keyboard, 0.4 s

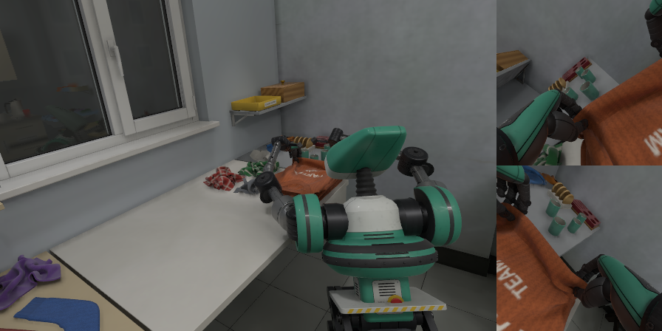R 392 579 1457, 3 100 7, 36 -7 93, 4, tips 14 41 123, 23 59 126, 4 60 126, -13 53 122, -27 53 109. L 220 580 1586, 17 95 25, -56 30 -77, 2, tips 21 -41 123, 20 -60 126, 4 -56 125, -12 -52 122, -27 -54 109. Base. Camera 1442, -3 35 94, 100 9 0

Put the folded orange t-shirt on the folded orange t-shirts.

R> d5 r1 w7 z15 thumb -3 -37 11 index 1 23 5 middle -1 16 3 ring 0 13 -1 little 0 11 0 L> d6 r2 w7 z17 thumb -5 36 10 index 1 -22 5 middle 0 -16 2 ring 0 -12 0 little -1 -12 0
